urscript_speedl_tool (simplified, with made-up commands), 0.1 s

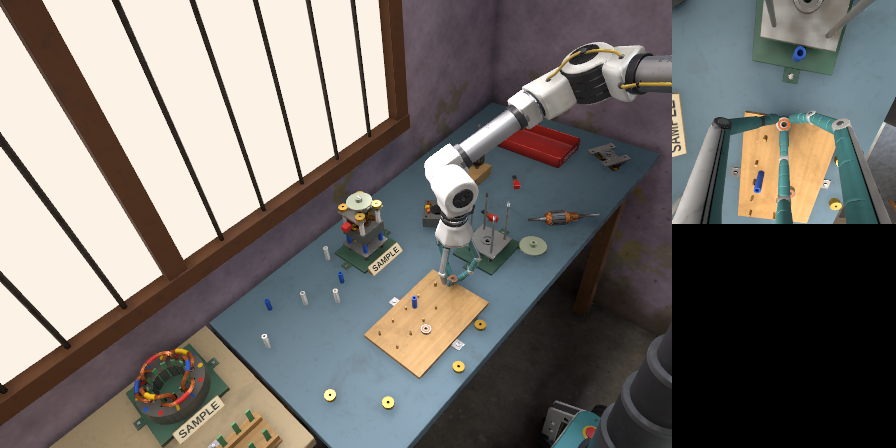R 151 975 801, 0 100 0, 40 0 -91, 19, tips 0 -15 199, 13 8 199, -15 9 199. Base. Camera 1004, -10 68 73, 99 15 0

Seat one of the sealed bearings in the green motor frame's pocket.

speedl(in_tool([0.080, -0.025, -0.183, 0.00, -0.03, -0.19]), a=5)
rq_move(250)
set_thumb([0.000, -0.027, 0.015])
set_index([0.030, 0.013, 0.013])
set_middle([-0.032, 0.017, 0.013])
set_base([0.000, 0.000, 0.00])
